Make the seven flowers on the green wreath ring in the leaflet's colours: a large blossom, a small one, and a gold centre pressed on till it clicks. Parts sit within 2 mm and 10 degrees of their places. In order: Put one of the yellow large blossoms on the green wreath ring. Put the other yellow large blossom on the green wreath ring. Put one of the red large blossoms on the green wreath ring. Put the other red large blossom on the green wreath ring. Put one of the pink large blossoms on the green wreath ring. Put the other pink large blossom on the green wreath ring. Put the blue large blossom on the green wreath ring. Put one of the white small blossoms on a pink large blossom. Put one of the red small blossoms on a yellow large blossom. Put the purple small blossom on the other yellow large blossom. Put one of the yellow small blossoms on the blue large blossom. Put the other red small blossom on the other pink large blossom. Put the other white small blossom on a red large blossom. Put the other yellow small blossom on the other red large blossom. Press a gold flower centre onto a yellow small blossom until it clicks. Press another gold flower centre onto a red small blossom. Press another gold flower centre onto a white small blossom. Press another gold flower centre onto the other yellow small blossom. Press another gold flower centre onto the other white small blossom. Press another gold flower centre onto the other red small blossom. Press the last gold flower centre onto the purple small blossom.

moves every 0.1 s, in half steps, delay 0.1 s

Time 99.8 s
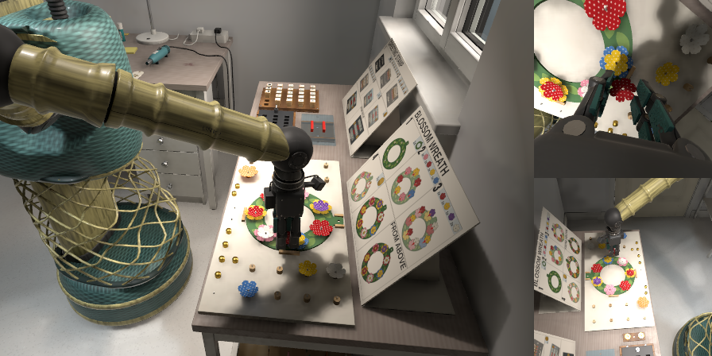C538 R512656404500600501513500401039e407546376

R524500607500486500500e552488546
R522498604500486500500e549490545
R521500602502486499500e547492546
R520502593502488499500e545496543
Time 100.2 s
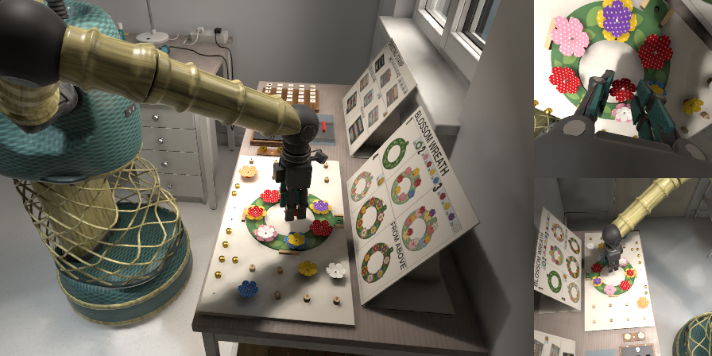C538 R517656426500600500523500403039e419543386

R518502583502488499500e541498540
R517504569502486499500e534502533
R512508554500486500500e529506524
R508508540500488500500
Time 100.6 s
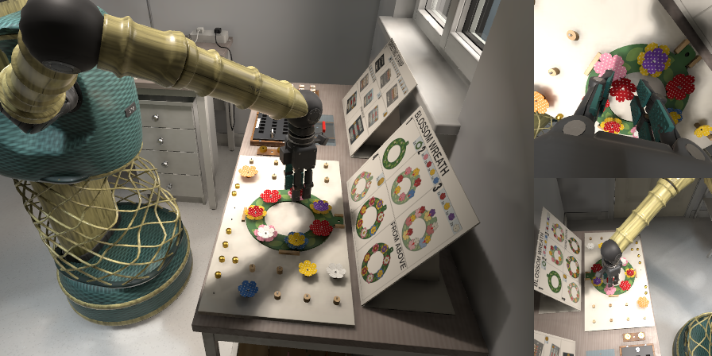C538 R521657444500600500532500405039e428543395

R505510527502490499500
R502510515502492499500
R501510506500494500500
R501506502500496500500
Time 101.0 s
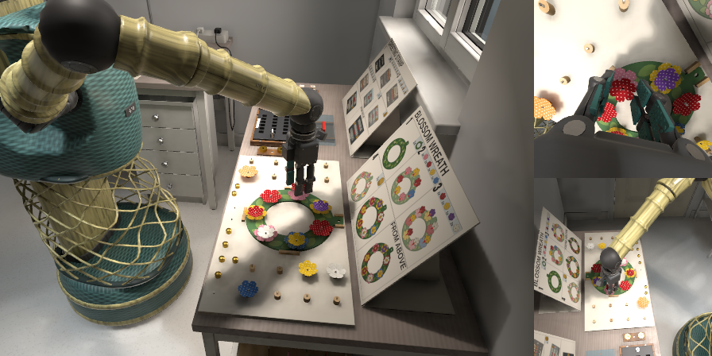C538 R523659451500600500540500408039e432544398

R501504502
hold
hold
hold
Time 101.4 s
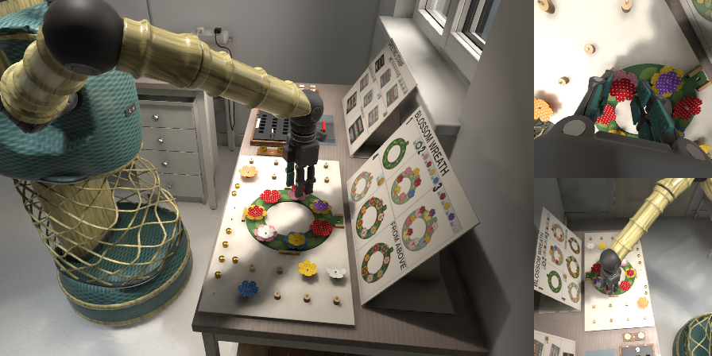C538 R523660451500600500541500409039e432545398

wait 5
R498500501
R498502501
R498504501500502500500
R498506501
R500508500
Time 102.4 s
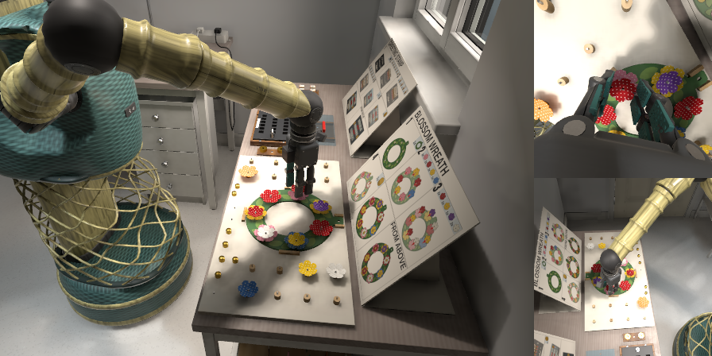C538 R523661451500600500541500409039e432545398

R500510500
R500510500
R500510500
R500508500
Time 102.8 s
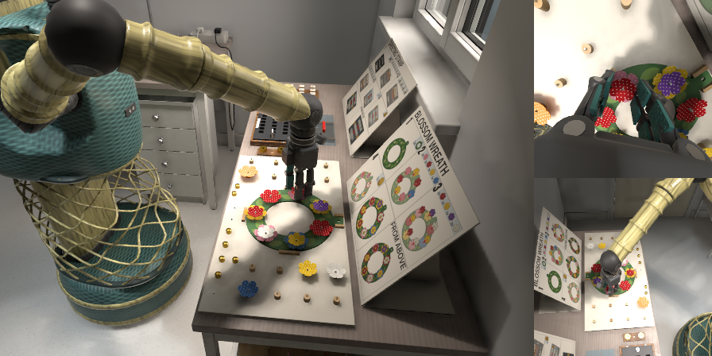C538 R522663451500600500540500408039e433545398

hold
hold
hold
R499498503500500500507
hold
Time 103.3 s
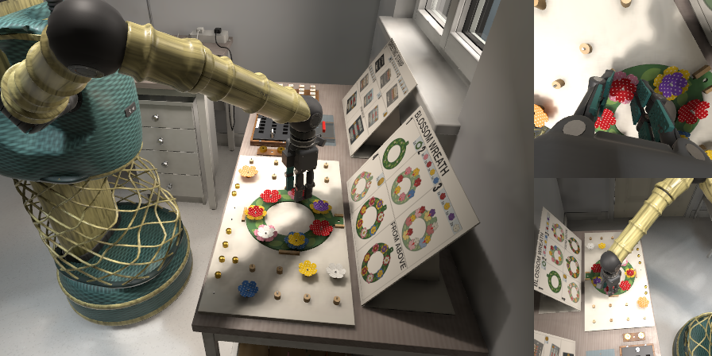C538 R522664451500600500540500408039e433546398

R500500500
hold
R500494500
R498482501
